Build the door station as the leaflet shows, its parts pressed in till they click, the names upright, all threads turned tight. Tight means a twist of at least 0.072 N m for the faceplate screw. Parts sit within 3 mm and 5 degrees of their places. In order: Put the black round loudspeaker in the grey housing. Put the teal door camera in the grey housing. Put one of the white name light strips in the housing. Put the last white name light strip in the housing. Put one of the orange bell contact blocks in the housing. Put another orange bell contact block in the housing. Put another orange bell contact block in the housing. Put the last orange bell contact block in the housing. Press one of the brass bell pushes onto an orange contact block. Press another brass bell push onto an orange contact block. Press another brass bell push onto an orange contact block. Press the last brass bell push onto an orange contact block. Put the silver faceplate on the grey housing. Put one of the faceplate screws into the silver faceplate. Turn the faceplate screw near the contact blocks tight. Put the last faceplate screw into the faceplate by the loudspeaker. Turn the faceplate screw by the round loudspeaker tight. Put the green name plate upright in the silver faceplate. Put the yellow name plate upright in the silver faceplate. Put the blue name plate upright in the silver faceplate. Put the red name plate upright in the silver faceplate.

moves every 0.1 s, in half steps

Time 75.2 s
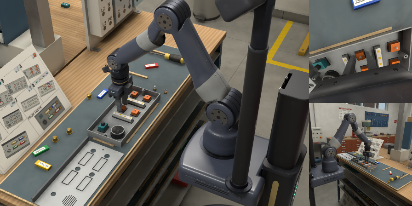C540 R463819622500600500547500588033e512697592

hold
hold
R500496500
R498480498
R490464493
R473468482500496500500
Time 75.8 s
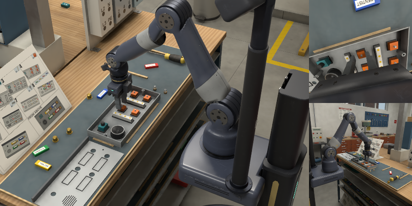C540 R462815621500600500547500588033e513696590

R452482469500494500500
R433494456500494500500
R417498447500492500500
R411498444498490500500
R411498444498490500500
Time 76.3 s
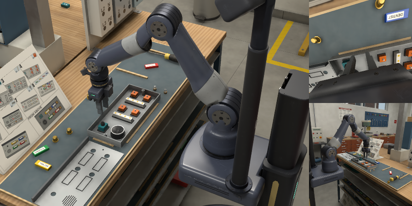C540 R443813609500600500541500591033e504700585

R413500444500490502500
R413502444500490502500
R415504445500490502500
R419506449500492500500
R438508460500494500500
